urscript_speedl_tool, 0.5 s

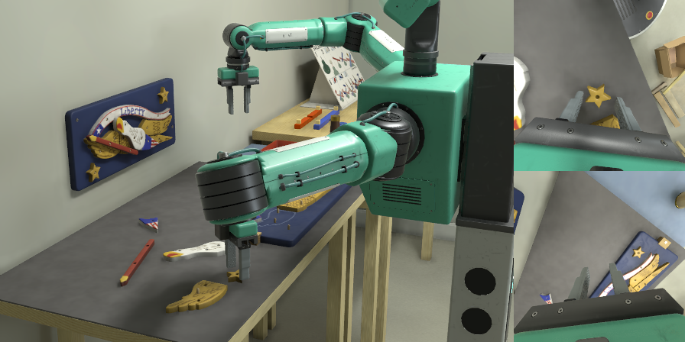R -54 484 2091, 0 100 0, 95 0 32, 36. L -44 688 1457, 1 100 0, 44 0 -90, 57. Base. Camera 715, 0 31 95, 100 0 0

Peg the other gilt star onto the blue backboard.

speedl(in_tool([0.001, 0.000, 0.000, 0.00, 0.00, 0.00]), a=5) # right
rq_move(172) # right
speedl(in_tool([0.000, -0.001, 0.019, 0.00, 0.00, 0.00]), a=5) # left
rq_move(122) # left
set_base([0.000, 0.000, 0.000])
